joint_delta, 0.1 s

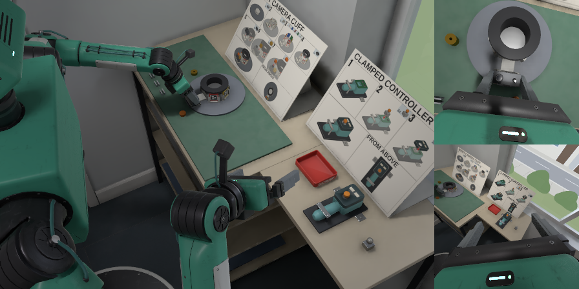R joints 41 40 -12 142 -119 88 -5, 498 -175 1315, 70 54 -47, 72 -56 42, 110. L joints -18 61 1 111 42 -61 35, 471 519 904, 43 9 -90, 21 -98 1, 57. Torso joints 780. Base. Camera 310 -667 2023, 13 64 -76, 97 -25 -4

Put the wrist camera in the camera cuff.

L501499499499500500499513
